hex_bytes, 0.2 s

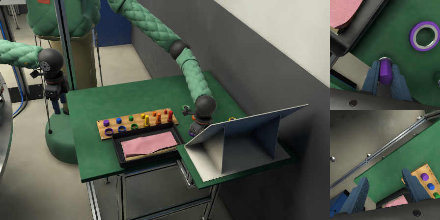R -367 760 893, 0 100 0, 5 0 100, 59. L 224 951 927, 0 100 0, 68 0 74, 20. Base. Camera 1771, 5 64 76, 100 -7 0

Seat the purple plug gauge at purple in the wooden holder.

80080080080080080075E7FD7FF79D800800800E78800800800
